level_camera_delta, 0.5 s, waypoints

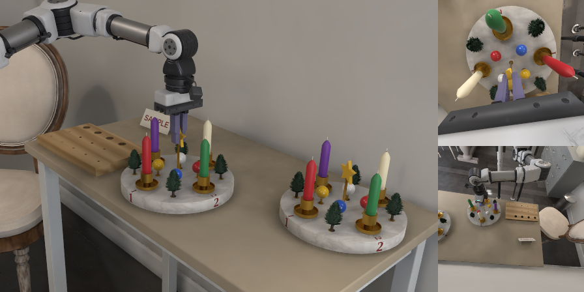R -77 441 1156, 0 100 0, -73 0 -69, 8. Base. Camera 575, 2 37 93, 100 -5 0

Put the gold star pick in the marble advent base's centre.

R500512500500500500492
